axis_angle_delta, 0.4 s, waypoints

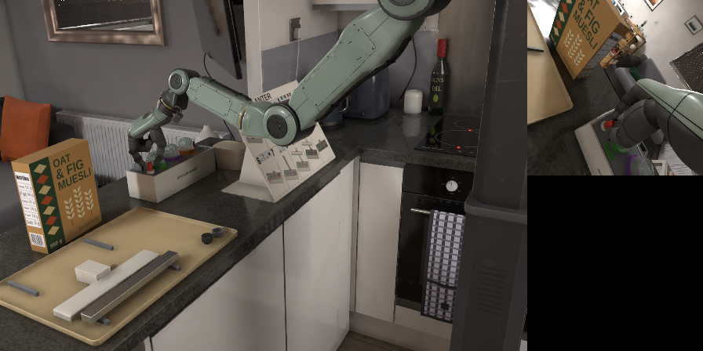R 820 -32 121, 11 -14 -98, 87 49 3, 11, tips 20 35 148, 21 78 150, 8 52 88, -13 49 78. Base. Camera -173 976 603, 48 -80 -37, -86 -50 -4

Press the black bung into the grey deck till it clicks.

position: -2.8 1.8 2.6; rotation: 0.80 -0.59 -0.02 0.5; gripper: 1.1; thumb: 0.0 -0.1 0.0; index: 0.0 0.0 0.0; middle: 0.0 0.0 0.1; ring: 0.0 -0.1 0.1
base: 0.0 0.0 0.0
